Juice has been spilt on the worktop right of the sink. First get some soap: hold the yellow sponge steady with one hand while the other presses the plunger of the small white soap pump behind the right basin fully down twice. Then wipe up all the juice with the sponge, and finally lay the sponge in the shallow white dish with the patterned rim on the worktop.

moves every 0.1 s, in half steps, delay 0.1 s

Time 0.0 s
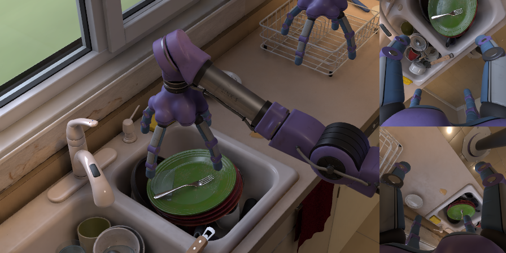C541 R583757641500600500440500420195t500390679i609500679m500609679r391500679 L483756531500600500560500580195t500610679i610500679m500390679r390500679

hold
R493502501499492504500 L497502503503502500500
R482508504493478510500 L494508509508506500500
R469514509489462517500 L492512511516510501500
R456518510487452524500 L489516514521514501500
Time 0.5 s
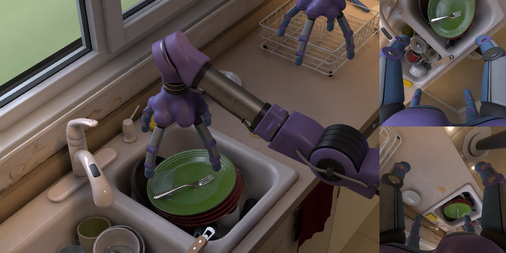C541 R579758642493600495453493412195t500390679i609500679m500609679r391500679 L482757533500600506563496577195t500610679i610500679m500390679r390500679

R451520507490446530500 L490520513524516501500
R449520509492444531500 L493520513524516501500
R446520509493444533500 L496520516524514498500
R443522509497446534500 L497520514524514498500
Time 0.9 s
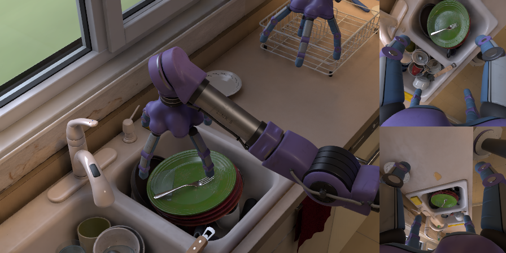C541 R568762643476595482494480402195t500390679i609500679m500609679r391500679 L481761537501597523572483568195t500610679i610500679m500390679r390500679

R441522506502448535500 L499522513524514498500
R439522507503448537500 L499524513527514498500
R436524507504448538500 L500522511527514498500
R434524507509450540500 L501524510525512497500
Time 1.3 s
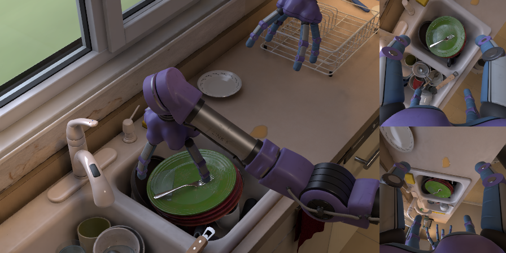C541 R555767644461587471537486408195t500390679i609500679m500609679r391500679 L481766540505591541578471556195t500610679i610500679m500390679r390500679

R431524505512452540500 L504524513525512497500
R429526503514452540500t500501500i499500500m500499500r501500500 L504524510527512496500
R429526503519454541500t500504501i494500502m500494502r506500502 L506524508527512496500
R426526503520456542500t500516504i477500506m500477506r523500506 L506526508525510494500
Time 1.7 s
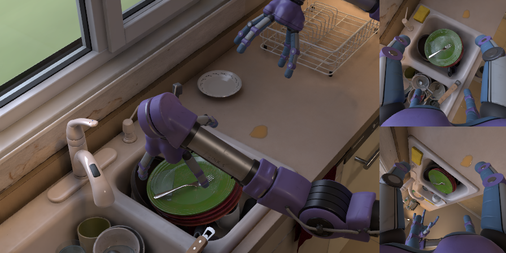C541 R540772645449577463568510427195t500392679i608500679m500608679r392500679 L482770543511582556582460542195t500610679i610500679m500390679r390500679

R426526503521460541500t500504500i496500500m500496500r504500500 L507526510525510494500
R428528502524462538500t500501499i501500498m500501498r499500498 L507526510528508494500
R426528500527464538500t500496497i507500496m500507496r493500496 L507528510528508494500
R426528500528464539500t500502499i500500498m500500498r500500498 L509526508527508493500t500499500i499500500m500501500r501500500
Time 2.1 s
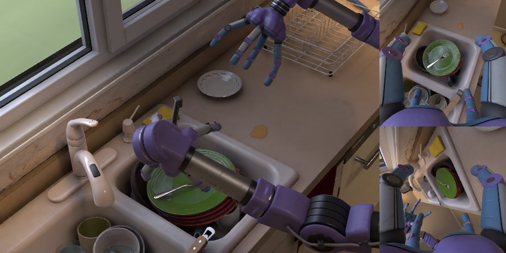C541 R524778645440568458579541454185t500397679i602500680m500602680r398500680 L484776545518569570582450528195t500610679i610500679m500390679r390500679

R425528499530466538500t500504499 L509526508527506493500t500496501i493500502m500507502r507500502
R426528498533468535500t500507500i495500500m500495500r505500500 L511528508527506493500t500485504i477500506m500523506r523500506
R425528496536468535500 L510528507528504491500t500496500i496500500m500504500r504500500
R425528496537468534500t500504500i495500500m500495500r505500500 L510526507528502491500t500499499i501500498m500499498r499500498
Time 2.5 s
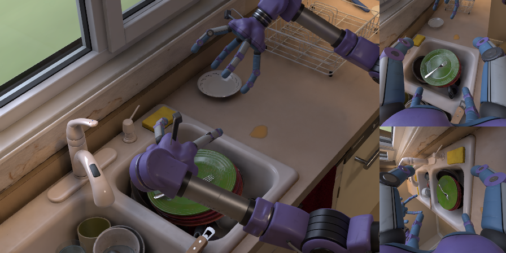C541 R508783644434561457572568487174t500404679i597500679m500597679r403500679 L486781548525553581580442514175t500600681i595500683m500405683r405500683

R426528495538470532500t500504500i498500500m500498500r502500500 L509528508528502491500t500503497i506500496m500494496r494500496
R426528495540472531500t500508502i483500502m500483502r517500502 L510526510528502491500t500498499i501500498m500499498r499500498
R428528493544472529500t500502500i495500500m500495500r505500500 L511528508528500491500t500495499i497500499m500503499r503500499
R426528492545472528500t500507499i490500499m500490499r510500499 L510528507527500490500t500493500i496500500m500504500r504500500
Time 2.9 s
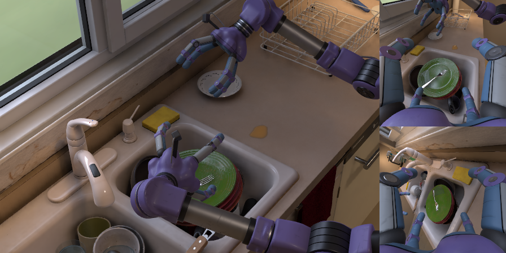C541 R492789643430558458553581524156t500410680i586500680m500586680r414500680 L489786550528534590577436501181t500600679i600500679m500400679r400500679

R428530490547472527500t500506499i494500499m500494499r506500499 L510528507527498490500i495500500m500505500r505500500
R429532492548470525500t500507499i497500499m500497499r503500499 L509528508527498490500t500496500i494500500m500506500r506500500
R431530493551470522500t500507500i496500500m500496500r504500500 L510528510527496490500t500493500
R432530492552470521500t500507500i496500500m500496500r504500500 L510526510527494490500t500493500i494500500m500506500r506500500
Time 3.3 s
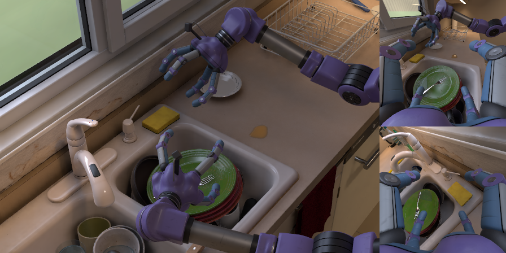C541 R477796641429559462529574561145t500418679i582500679m500582679r418500679 L490791552529514595572431489167t500593679i594500679m500406679r406500679

R443526492547474518500t500501500i495500500m500495500r505500500 L510526507523496491500t500492500i495500500m500505500r505500500
R458520492537482511500t500501500 L507518504518496493500i495500500m500505500r505500500
R476512496523490506500t500501500 L503510503t500501500i495500500m500505500r505500500
Ri495500500m500495500r505500500 L501506501503498497500t500501500i496500500m500504500r504500500
